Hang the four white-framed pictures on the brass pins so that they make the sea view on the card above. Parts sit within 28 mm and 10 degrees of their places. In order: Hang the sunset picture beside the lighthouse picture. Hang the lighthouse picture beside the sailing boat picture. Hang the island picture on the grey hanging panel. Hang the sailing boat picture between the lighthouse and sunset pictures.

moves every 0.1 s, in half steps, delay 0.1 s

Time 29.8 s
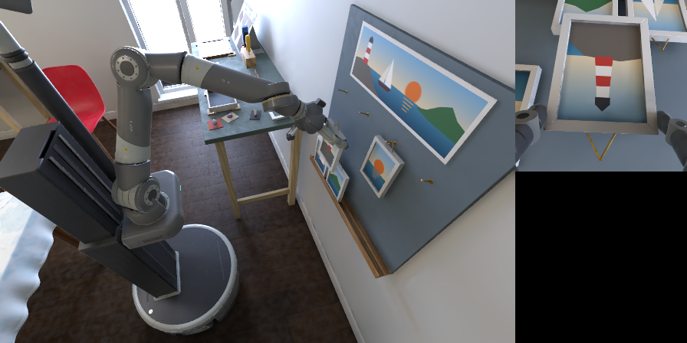C549 R556637422574565518476500597120t500428676i530624657m500571679r470624657e408572415

R489444586
R489450577
R489458565502500502500
R493466550
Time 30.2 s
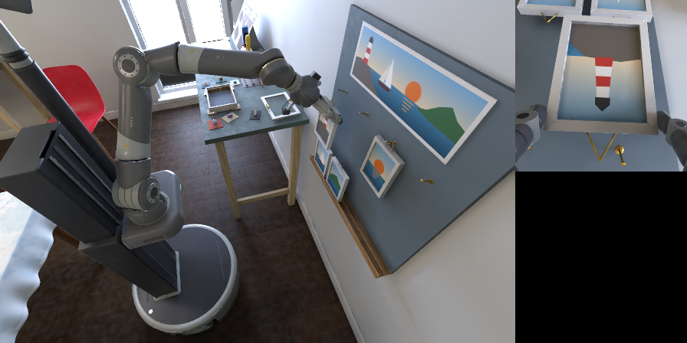C549 R554626439572567518476500597120t500428676i530624657m500571679r470624657e405577423

R496476536
R496486520500500500500
hold
hold
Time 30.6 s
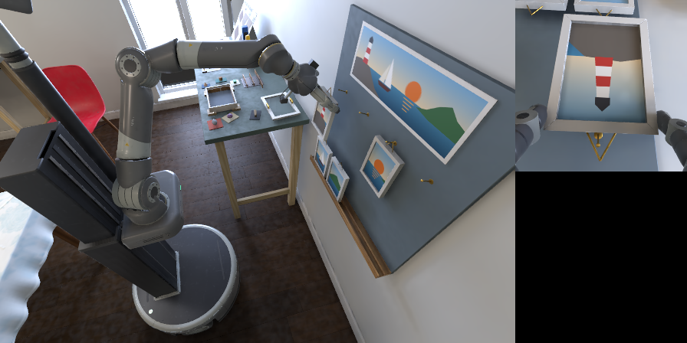C549 R553622444572567518476500597120t500428676i530624657m500571679r470624657e404578426

hold
R514496501
R528494504
R532496505
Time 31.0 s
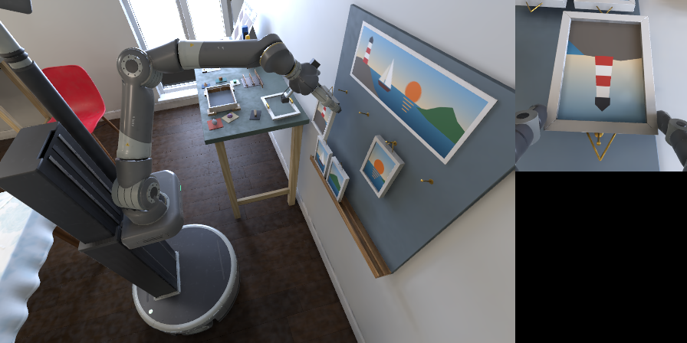C549 R556622445572567518476500597120t500428676i530624657m500571679r470624657e408579426

R528498504
R524500503
R522502503
R520506504
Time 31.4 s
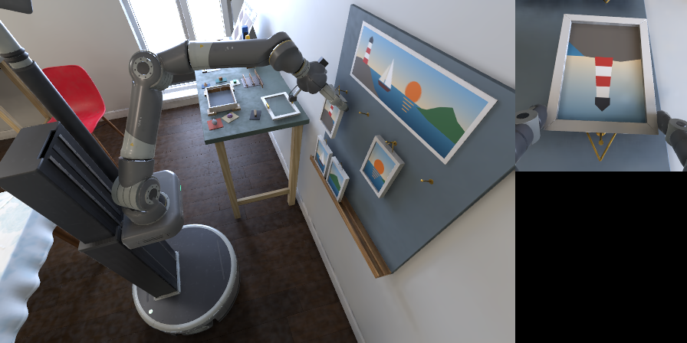C549 R562622446572567518476500597120t500428676i530624657m500571679r470624657e413582427

R516508504
R514512503
R510514502
R507516504
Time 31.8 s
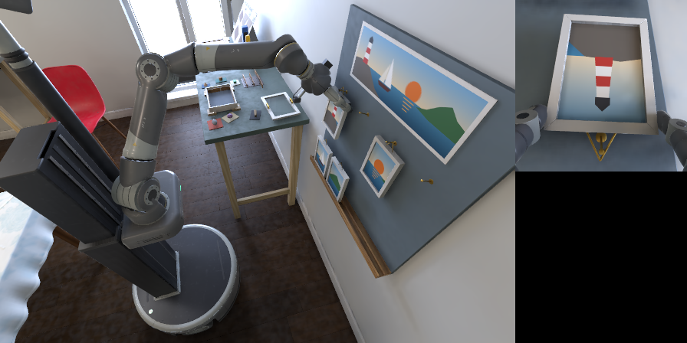C549 R565625447572567518476500597120t500428676i530624657m500571679r470624657e417584428

R508514502
R506508499
hold
hold
